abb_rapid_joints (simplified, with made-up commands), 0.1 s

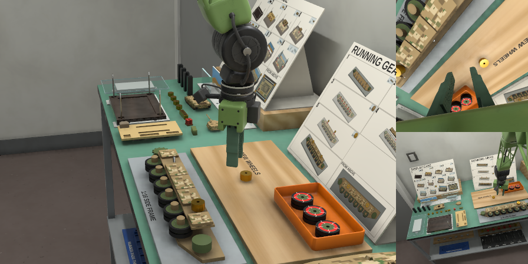R joints 3 61 96 0 23 28, 908 -45 83, 0 0 -100, 52 86 0, 34. Torso joints 858. Base. Camera 559 -1020 580, 25 89 -39, 96 -27 0
MoveAbsJ [3.1,61.2,95.7,0.4,23.2,27.7], v10, fine, tool0;
g_MoveTo 34.4;
Set_torso [858.0];
Set_base [0.0,0.0,0.0];

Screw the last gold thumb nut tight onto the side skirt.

MoveAbsJ [1.9,62.0,93.4,0.2,24.3,20.6], v150, fine, tool0;
